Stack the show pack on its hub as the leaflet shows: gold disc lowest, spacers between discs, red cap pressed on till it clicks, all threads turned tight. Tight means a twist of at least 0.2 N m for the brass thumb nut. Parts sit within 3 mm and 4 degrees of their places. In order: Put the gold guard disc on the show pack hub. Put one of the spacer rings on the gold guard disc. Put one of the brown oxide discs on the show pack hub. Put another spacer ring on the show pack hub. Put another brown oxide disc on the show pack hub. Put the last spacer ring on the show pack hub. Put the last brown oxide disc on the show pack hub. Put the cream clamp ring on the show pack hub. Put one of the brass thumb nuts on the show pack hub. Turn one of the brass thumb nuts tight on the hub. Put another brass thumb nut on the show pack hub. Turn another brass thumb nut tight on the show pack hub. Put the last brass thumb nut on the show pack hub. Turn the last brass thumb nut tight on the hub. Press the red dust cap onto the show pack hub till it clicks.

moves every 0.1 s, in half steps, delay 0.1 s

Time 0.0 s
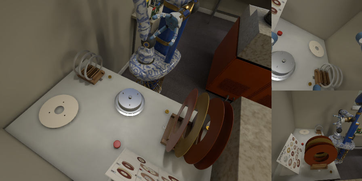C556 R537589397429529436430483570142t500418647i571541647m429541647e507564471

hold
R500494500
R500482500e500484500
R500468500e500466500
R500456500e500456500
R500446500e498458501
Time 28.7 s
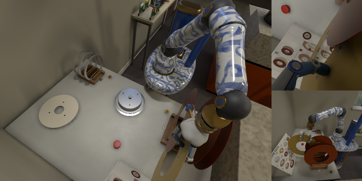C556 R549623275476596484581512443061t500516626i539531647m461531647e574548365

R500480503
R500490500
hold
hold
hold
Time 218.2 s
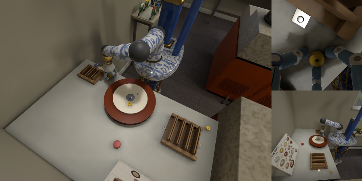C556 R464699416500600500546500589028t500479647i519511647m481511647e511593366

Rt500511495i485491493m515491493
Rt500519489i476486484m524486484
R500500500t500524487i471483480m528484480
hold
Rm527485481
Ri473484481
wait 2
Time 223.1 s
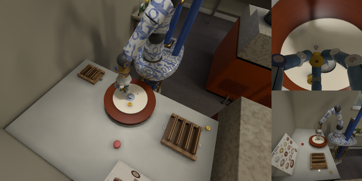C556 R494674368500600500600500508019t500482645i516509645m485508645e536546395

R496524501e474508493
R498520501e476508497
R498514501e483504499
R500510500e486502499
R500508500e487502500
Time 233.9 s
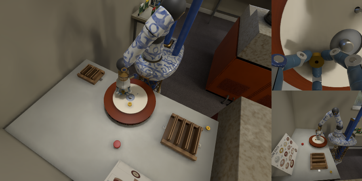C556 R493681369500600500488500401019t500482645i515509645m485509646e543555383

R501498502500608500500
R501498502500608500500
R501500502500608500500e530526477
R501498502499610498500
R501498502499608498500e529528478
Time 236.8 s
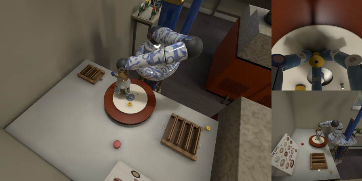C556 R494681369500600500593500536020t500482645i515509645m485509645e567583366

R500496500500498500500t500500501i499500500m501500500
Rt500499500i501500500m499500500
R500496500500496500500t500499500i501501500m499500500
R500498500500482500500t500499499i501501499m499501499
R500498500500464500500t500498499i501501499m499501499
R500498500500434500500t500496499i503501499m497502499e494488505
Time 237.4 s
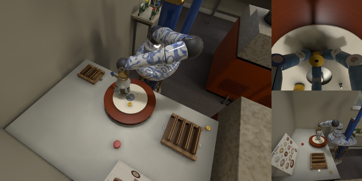C556 R494681369500600500589500545025t500479646i518511645m482510646e566582367

R498498501500408500500t500497500m498501500
R498500501500396500500t500499500e488478507
R500500500500392500500t500499501i502501501m497502501
R500500500500390500500t500498501i502501502m497502501e486476509
R500498500498392501500i502501502m497502501
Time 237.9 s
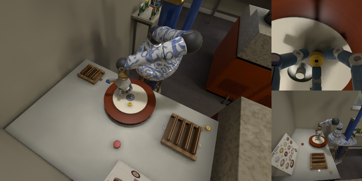C556 R494681369500600500522500598032t500475646i521512645m479512646e563576369

R500498500498392501500t500498501i502501501e486474512
R500498500500392500500
R500500500501392502500
R500500500500392500500e480474514
R500500503500394500500
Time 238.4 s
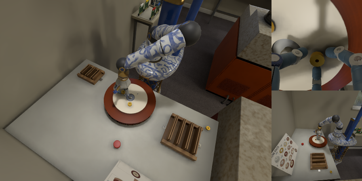C556 R494681369500600500429500571037t500473647i523513647m477513646e558569372

R500498500500394500500e479474515
R500498500500392500500
R500500500500392500500
R500500500500392500500e474474519
R500498500500392500500
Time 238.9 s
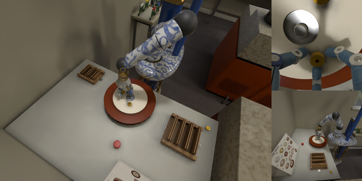C556 R494681369500600500402500479037t500473647i523513647m477513646e551561377

R500498500500394500500e473476520
R500500500500392500500
R500500500500392500500e471478522
R500498500500392500500
R500498500500394500500
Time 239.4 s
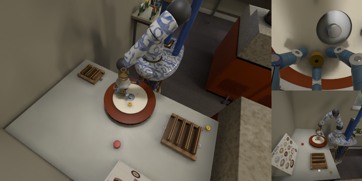C556 R494681369500600500465500406037t500473647i523513647m477513646e543555383

R500500500500394500500e470482520
R500500500500392500500
R500500500500392500500
R498500501500394500500e473488520
R500500500500394500500
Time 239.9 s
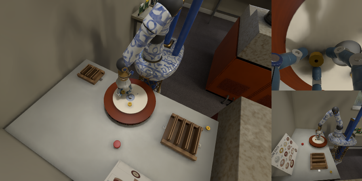C556 R494681369500600500560500420037t500473647i523513647m477513646e535551389

R500500500498392501500
R500498500498398501500
R500498500500436500500
hold
hold
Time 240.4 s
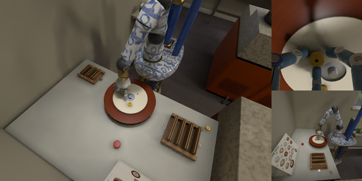C556 R494681369500600500599500486037t500473647i523513647m477513646e529549393

hold
hold
hold
R500502500
hold
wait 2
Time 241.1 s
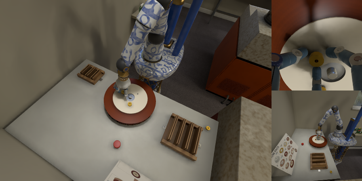C556 R494681369500600500599500485037t500473647i523513647m477513646e529549393

Rt500506500i495497500m504497500
Rt500511500i490494500m509495500
Rt500507498i492495497m508496497
Rt500502500i499499500m501500500
R500500500t500504498i496498498m503498499
R500500500500504500500t500514494i484491492m514491493
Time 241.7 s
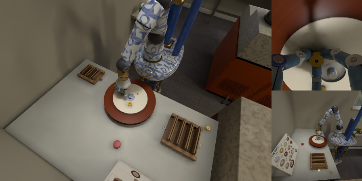C556 R494681369500600500599500485024t500480647i518510646m483510646e529549393

R500500500500512500500t500522489i473485483m525485484e509502492
R500498500500526500500t500526486i469482478m529483479
R500498500500560500500
R500498500500592500500
R500498500500604500500i470483479e532510479
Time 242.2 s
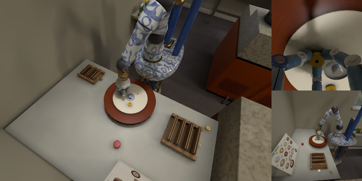C556 R493681369500600500584500445019t500482646i516509646m485509645e532550390

R500500500500606500500t500524487i471483479
R500498500500610500500
R500498500500608500500t500523487m527483481e535516476
R501500502500608500500
R501500502499608498500i471484480m526483481
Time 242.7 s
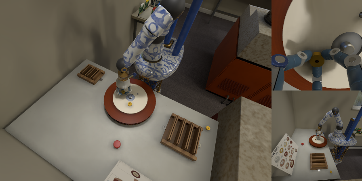C556 R493681369500600500499500400019t500482646i516509646m485509645e541554384

R500498500499608498500e533522477
R500498500500610500500
R500500500500610500500
R500500500500608500500e532526479
R500498500500608500500i473484481m527484481
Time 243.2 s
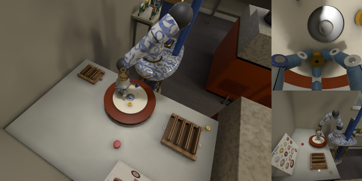C556 R493681369500600500415500448019t500482646i515509646m485509645e550560378

R500498500500608500500e530528480
R500500500499608498500
R500500500500608500500e526528481
R500498500500608500500
R500498500500610500500e526530484
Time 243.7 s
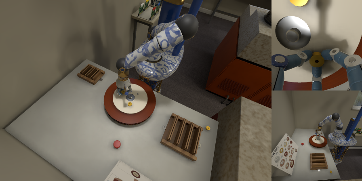C556 R494681369500600500410500544019t500482646i516509646m485509646e557567373

R498500501500610500500
R500498500500608500500e522530486
R500498500500608500500
R500500500500608500500
R498498501500608500500e517526489
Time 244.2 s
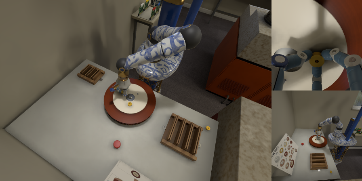C556 R494681369500600500490500599019t500482646i516509646m485509645e562575369

R498498501500610500500t500522488
R498500501500610500500e517528489
R498498501500608500500
R500498500500608500500e512524493
R500498500500602500500
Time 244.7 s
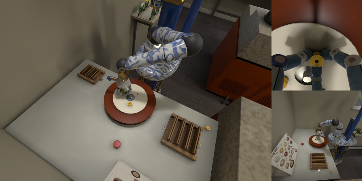C556 R494681369500600500579500562019t500482646i516509646m485509645e566582367

R498498501500566500500
hold
Rt500520490i475486484m524485484
Rt500521489i474485483m525484482
Rt500517491i479487487m521487486
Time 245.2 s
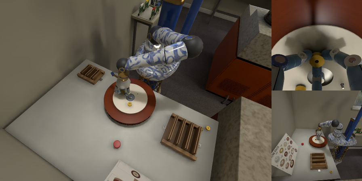C556 R493681369499600500593501536020t500482646i515509646m485509646e567583366

Rt500506497i492495496m508495496
Rt500499500i501500500m500501500
Rt500499500m499501500
R501500502500496500500t500498500i501501500
R501498502500482500500t500498500i502501500m499500500
R500498500500462500500t500494500i505503500m496502500e498496501
R500498500500432500500t500494500i505503500m494503500
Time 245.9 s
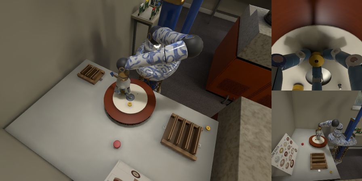C556 R493681369500600500587500549028t500478647i519511646m481511646e566582367

R500500500500408500500i504502500e491484505
R500500500500396500500m497501500
R500500500500392500500
R500498500500392500500i501500500e486476509
R500498500500392500500
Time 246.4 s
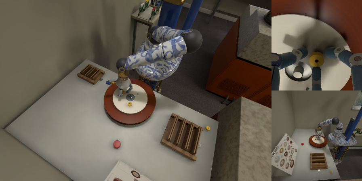C556 R493681369500600500512500599037t500473647i523513647m476513646e563576369

R500500500500392500500
R498500501498394501500e485476513
R498498501498392501500
R500498500500392500500
R500500500500392500500e479474512
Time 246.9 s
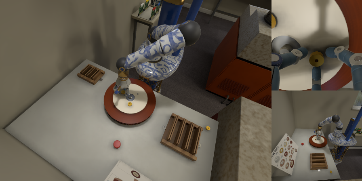C556 R493681369500600500423500563038t500473647i523513647m476513646e558569372

R500500500500392500500
R500498500501394502500
R500498500500394500500e476474518
R500500500500392500500
R500500500500392500500
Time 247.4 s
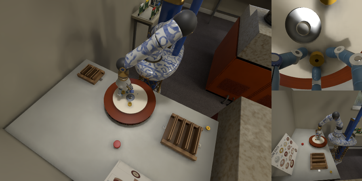C556 R493681369500600500405500469038t500473647i523513647m476513646e552562377

R500498500500392500500e473474520
R500498500500392500500
R500500500500392500500
R500500500500392500500e471480522
R500498500500392500500
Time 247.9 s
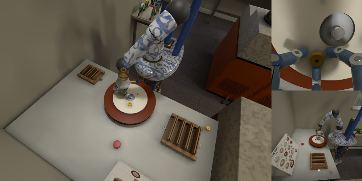C556 R493681369500600500475500403038t500473647i523513647m476513646e543555383

R500498500500394500500
R498500501500394500500e470484520
R500500500500392500500
R502500499500392500500
R499500498498392501500e473488520
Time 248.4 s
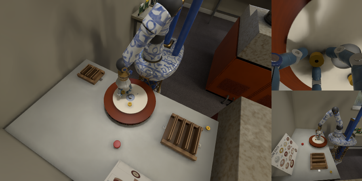C556 R494681369500600500568500427038t500473647i523513647m476513646e535551389

R498500501498392501500
R500500500500400500500
R500500500501438502500
hold
hold
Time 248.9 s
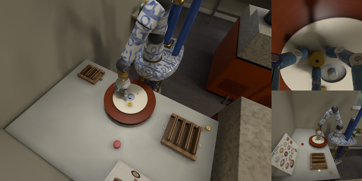C556 R493681369500600500599500487038t500473647i523513647m476513646e530549392

hold
Rt500503500i498499500m502499500
Rt500508500i493496500m507497500
Rt500511500i490495500m510495500
Rt500506498i492495497m508496497
Rt500514493i482489490m518490490
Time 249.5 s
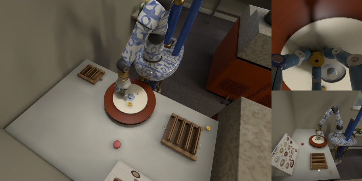C556 R493681369500600500599500486023t500481647i517510647m483510647e530549392

R500500500499502498500t500522487i473484480m526485481
R500498500499512498500t500517491i479488486m520488488
R500498500500528500500t500515492i480489488m518489489
R500498500500560500500
R500498500500590500500e530508480
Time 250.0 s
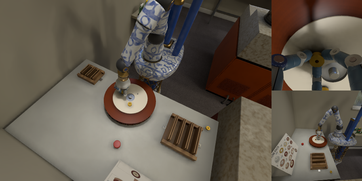C556 R493682369500600500596500471020t500482645i516509646m485509645e531550391

R500498500500606500500t500517492i478488487m519488488
R500498500500610500500t500519490i476486484m522486485
R500498500500610500500t500521488i473485481m525485483e533514477
R500498500500608500500t500522487i472484480m526484481
R500498500499608498500e535518476
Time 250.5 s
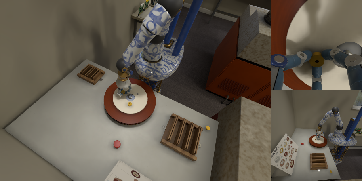C556 R493682369500600500529500404020t500482645i516509645m485509645e539553385

R500498500499610498500
R500498500500610500500
R500498500500610500500e534522479
R500498500500608500500
R500498500500608500500
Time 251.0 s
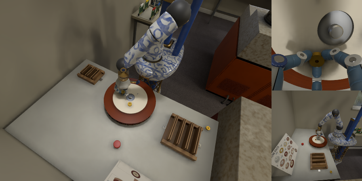C556 R493682369500600500434500425020t500482645i516509645m485509645e548559379

R500498500500608500500e532526479
R500498500500608500500
R500498500500610500500e529528481
R500498500500610500500
R500496500500608500500e526528484
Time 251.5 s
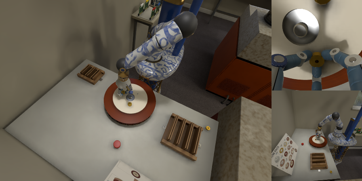C556 R493682369500600500401500517019t500482645i516509645m485509645e556567373

R500498500500610500500
R498498501500610500500e522528486
R498498501500608500500
R500496500500608500500e521526488
R500496500500610500500
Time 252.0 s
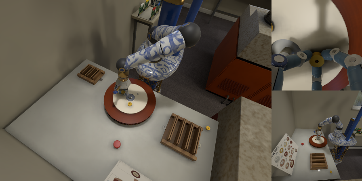C556 R494682369500600500462500592019t500482645i516509645m485509645e561574369

R498498501500610500500e517526489
R498498501500610500500
R500496500500608500500e516524491
R498496501500608500500
R498498501500610500500e512524493
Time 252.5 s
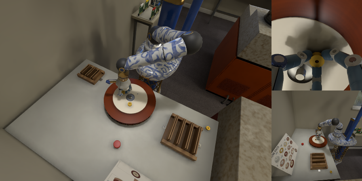C556 R493682369500600500558500581019t500482645i516509645m485509645e565581367

R498496501500604500500
R498496501500564500500
R501498502500524500500
hold
Rt500520489i475485482m523485484
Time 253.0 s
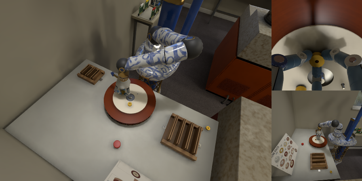C556 R493682369500600500594501534019t500482645i516509645m485509645e567584366

Rt500515493i481488488m517488490
R498496501
Rt500514493i482489489m516489490
Rt500507497i492495496m508495496
Rt500500499i500500501m501500500
R500498500t500499500i501500500m500501500
R500498500500498500500t500499499i501500499m499500499
R500498500500486500500t500498500i501501499m499500499
R500498500500470500500t500497499i503502499m497501499e500498500
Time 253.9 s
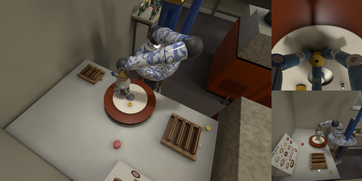C556 R493681369500600500592500539025t500480645i518510646m482510645e567583366

R501498502500442500500t500495500i505503500m495503500
R501500502500414500500t500495501m496503501
R498500501500398500500i503502501e490480506
R497498500500394500500t500498501
R500500500500392500500m499501501e489478509
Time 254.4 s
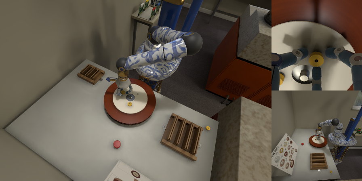C556 R493681369500600500539500592036t500474646i523514646m478513646e564579368

R500500500500390500500
R500498500500392500500e488474510
R500498500500392500500
R500500500498392501500e485474513
R500500500498392501500
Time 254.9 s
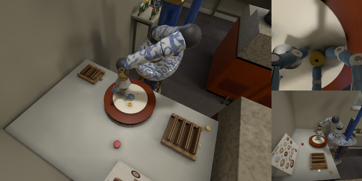C556 R493681369500600500442500582037t500473646i523514646m477514647e560572371

R500498500500394500500
R498498501500394500500e480474514
R500500500500392500500
R500500500500392500500
R500498500500392500500e476472518
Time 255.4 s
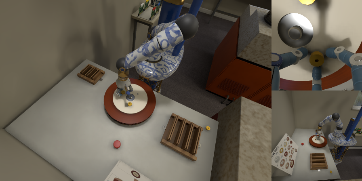C556 R493681369500600500400500496037t500473646i523514646m477514647e554564375

R500498500500392500500
R500500500500392500500
R500500500500392500500e473476520
R500498500500392500500
R500498500500392500500
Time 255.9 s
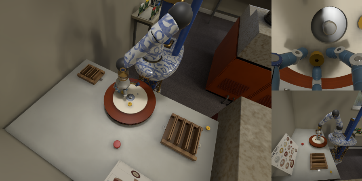C556 R494681369500600500450500413037t500473646i523514646m477514647e546557381

R500498500498392501500e471478522
R500500500498392501500
R500500500501392502500
R500500500501394502500
R500498500500392500500e471486522
